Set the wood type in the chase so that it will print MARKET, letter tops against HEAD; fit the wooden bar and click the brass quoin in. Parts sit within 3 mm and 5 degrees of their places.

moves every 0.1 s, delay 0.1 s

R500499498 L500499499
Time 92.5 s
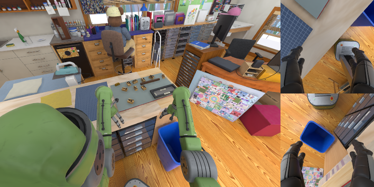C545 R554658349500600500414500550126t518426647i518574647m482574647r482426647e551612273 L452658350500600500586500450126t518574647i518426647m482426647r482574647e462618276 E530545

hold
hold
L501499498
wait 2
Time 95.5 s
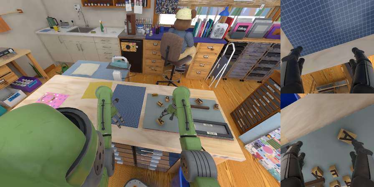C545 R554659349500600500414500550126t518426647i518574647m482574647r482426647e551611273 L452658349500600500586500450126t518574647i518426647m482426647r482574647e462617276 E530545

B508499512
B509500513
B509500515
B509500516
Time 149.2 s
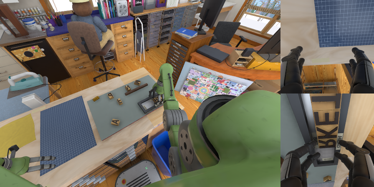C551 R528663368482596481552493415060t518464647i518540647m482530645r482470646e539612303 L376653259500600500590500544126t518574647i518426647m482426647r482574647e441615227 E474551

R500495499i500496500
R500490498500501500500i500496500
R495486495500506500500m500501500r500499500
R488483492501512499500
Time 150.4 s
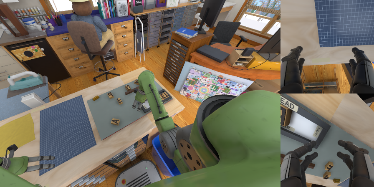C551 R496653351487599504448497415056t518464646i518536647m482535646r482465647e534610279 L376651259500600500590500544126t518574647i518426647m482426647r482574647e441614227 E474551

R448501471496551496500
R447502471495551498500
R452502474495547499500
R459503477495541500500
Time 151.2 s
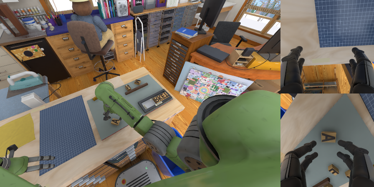C551 R460655331501600501402501520056t518464646i518536647m482535646r482465647e519604282 L376651259500600500590500544126t518574647i518426647m482426647r482574647e442614227 E474551

R501500500
hold
hold
hold
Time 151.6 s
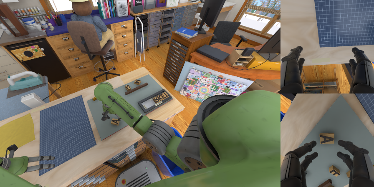C551 R459655330500600500403501523056t518464646i518536647m482535646r482465647e518604283 L376651259500600500590500544126t518574647i518426647m482426647r482574647e441614227 E474551

hold
Re498520501
R502499500
Re499519501
Re498520501
Re499516501
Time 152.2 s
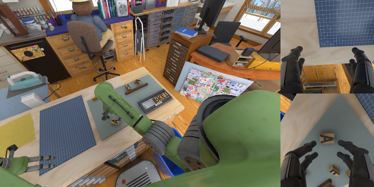C551 R459655331500600500403500523056t518464646i518536647m482535646r482465647e518605283 L376651259500600500590500544126t518574647i518426647m482426647r482574647e441614227 E474551

Re499515501
Re499515501
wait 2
R502504499t500498500i500501500m500502500r500498500
R502510499e501510499 Le500499500
R501499499e499501501
Ri500501500e499495501
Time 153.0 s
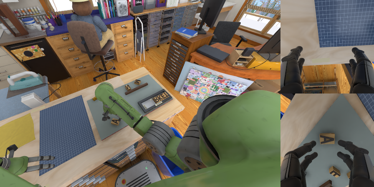C551 R459657330500600500403500523058t518463646i518537647m482536646r482464647e518606283 L376651259500600500590500544126t518574647i518426647m482426647r482574647e441613227 E474551

hold
hold
R501500500
hold
R501502500
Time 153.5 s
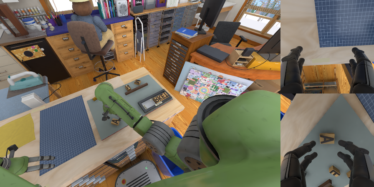C551 R459656330500600500403500523059t518462646i518537647m482537646r482463647e518606283 L376652259500600500590500544126t518574647i518426647m482426647r482574647e442614227 E474551

R501507499
R501512499e501512499
R501499499e500500500
hold
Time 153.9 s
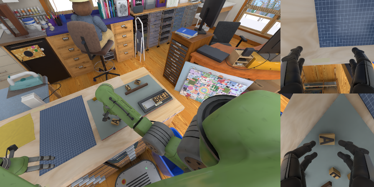C551 R459659330500600500403500523059t518462646i518537647m482537646r482463647e518608283 L376651259500600500590500544126t518574647i518426647m482426647r482574647e442613227 E474551

R501495500
hold
hold
hold
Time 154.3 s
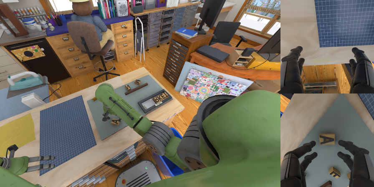C551 R459658331500600500403500523059t518462646i518537647m482537646r482463647e518607283 L376652259500600500590500544126t518574647i518426647m482426647r482574647e442614227 E474551

R501498499
R501497499
R501496499e499502501
R501495499e499504501
R501495499
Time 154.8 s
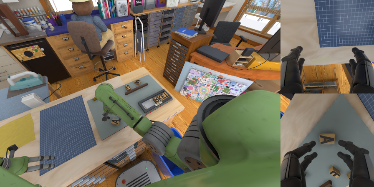C551 R459657330500600500403500523059t518462646i518537647m482537646r482463647e518607283 L376651259500600500590500544126t518574647i518426647m482426647r482574647e442613227 E474551

R501496500
hold
hold
R501499499
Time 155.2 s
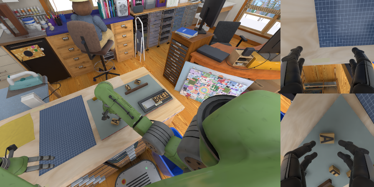C551 R459655330500600500403500523059t518462646i518537647m482537646r482463647e518606283 L376651259500600500590500544126t518574647i518426647m482426647r482574647e441613227 E474551

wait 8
R501500499
R501504499
R501499499
hold
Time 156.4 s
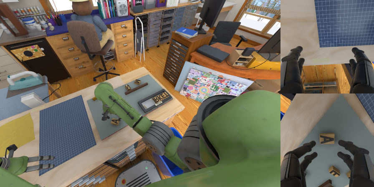C551 R459656330501600500403501523059t518462646i518537647m482537646r482463647e518607283 L376651259500600500590500544126t518574647i518426647m482426647r482574647e441613227 E474551

hold
hold
R501500500
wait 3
Re500504500
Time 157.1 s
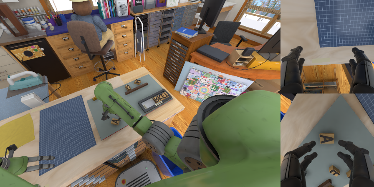C551 R459655330500600500403500523059t518462646i518537647m482537646r482463647e518606283 L376651259500600500590500544126t518574647i518426647m482426647r482574647e441613227 E474551

hold
hold
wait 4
L501499500
L500498505500501500500
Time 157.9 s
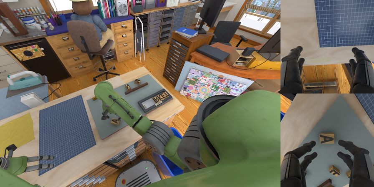C551 R459654330500600500403500523059t518462646i518537647m482537646r482463647e518607283 L376650259500600500590500544126t518574647i518426647m482426647r482574647e441612227 E474551

L498498512500503500500
L495497524501506501500
Re500499500 L492496534501508501500e481502516
L490497539501509501500
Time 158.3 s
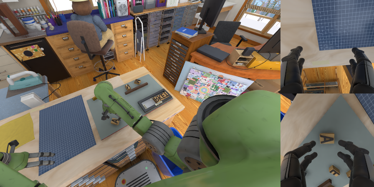C551 R459654330500600500403500523059t518462646i518537647m482537646r482463647e518607283 L374650265500600500592500540126t518574647i518426647m482426647r482574647e438612229 E474551

L491497538501508501500
L494497528501506501500
L497498517501504501500
L500499507501502501500
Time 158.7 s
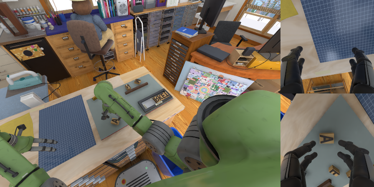C551 R459654330500600500403500523059t518462646i518537647m482537646r482463647e518606283 L370648279499600500596501529126t518574647i518426647m482426647r482574647e430611237 E474551

hold
hold
hold
R501505500
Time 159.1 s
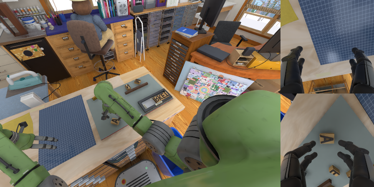C551 R459654330500600500403500523059t518462646i518537647m482537646r482463647e518606283 L370648282499600501596501527126t518574647i518426647m482426647r482574647e429611238 E474551

R502510499
R502515499
R502518499
R502517499
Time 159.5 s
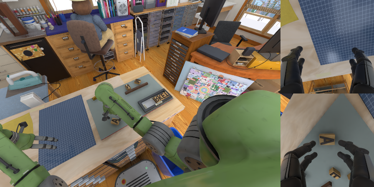C551 R459658330500600500403500523059t518462646i518537647m482537646r482463647e519608283 L370648282499600501596501527126t518574647i518426647m482426647r482574647e430611238 E474551

R502513499
R501507500
hold
R501499499
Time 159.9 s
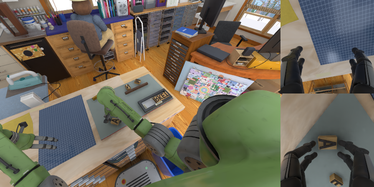C551 R459664330501600500403501523059t518462646i518537647m482537646r482463647e519611282 L370648282499600501596501527126t518574647i518426647m482426647r482574647e430611238 E474551

hold
Rt500502500i500497500m500497500r500503500
Rt500508500i500492500m500492500r500508500
Rt500512500i500488500m500488500r500512500
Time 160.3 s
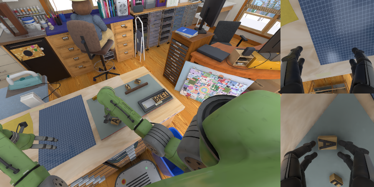C551 R459663330500600500403500523058t518463646i518537647m482536646r482463647e519611282 L370648282499600501596501527126t518574647i518426647m482426647r482574647e430611238 E474551

Rt500512500i500488500m500489500r500511500
Rt500501500i500497499m500499500r500502499
Rt500503498i500491497m500497498r500504498
Rt500507497i500486495m500493497r500508497
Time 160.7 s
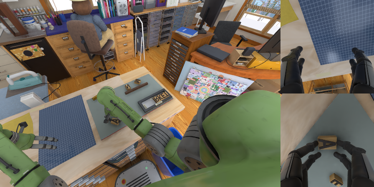C551 R459663330500600500403500523046t518469647i518532648m482526646r482475646e519611282 L370648282499600501596501527126t518574647i518426647m482426647r482574647e430611238 E474551

Rt500509498i500487497
R501498500t500512498i500486498m500492499r500507499
R501493500
R501487499i500485497m500497500
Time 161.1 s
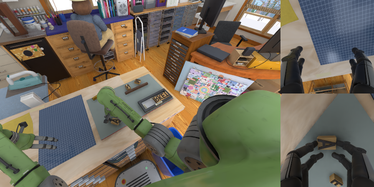C551 R459663330500600500403500523045t518469646i518530646m482519644r482482644e519611282 L370648282499600501596501527126t518574647i518426647m482426647r482574647e430611238 E474551

R502480499500498500500
R505476501500496500500
R512478506500488500500
R520484510500479500500
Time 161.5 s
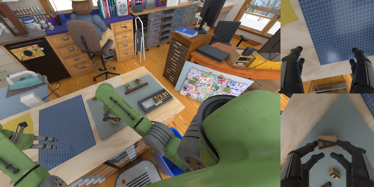C551 R460656330500600500402500520045t518470646i518531647m482516644r482484644e519607282 L370648282499600501596501527126t518574647i518426647m482426647r482574647e430611238 E474551

R530491515500468500500
R537497520500459500500
R542500522500454500500
R543500523500453500500
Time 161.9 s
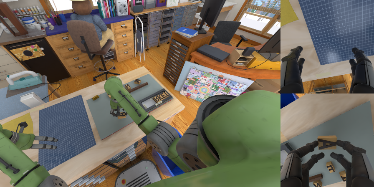C551 R471651337500600500403500475045t518470646i518531647m482516644r482484644e523608283 L370648282499600501596501527126t518574647i518426647m482426647r482574647e430611238 E474551

R543500522500452499500
R543499522501452499500
R543499523501452499500
R543500523500451499500e508502507
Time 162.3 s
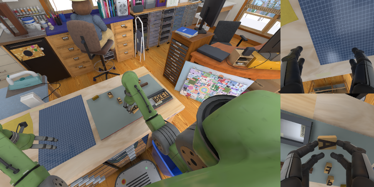C551 R489651347499600500443500418045t518470646i518531647m482516644r482484644e528613284 L370648282499600501596501527126t518574647i518426647m482426647r482574647e429611238 E474551

R543501523500451499500e508497507
R542502522500452500500e508498508
R538504520501457500500e507501509
R533504517501463499500e506501508
